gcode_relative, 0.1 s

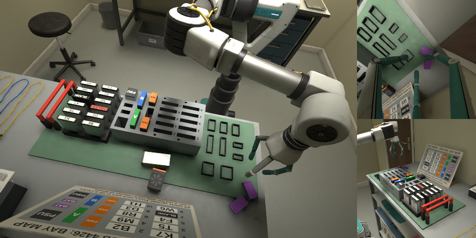R 623 20 972, -1 -1 -100, 96 29 -1, 53, tips 0 -33 200, 29 16 200, -29 17 200. Base. Camera 870 -250 1538, -56 -1 -83, -16 98 10

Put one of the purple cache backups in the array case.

G91 G1 X1.4 Y2.0 Z-20.1 A-0.1 B0.1 C0.3 S53.4
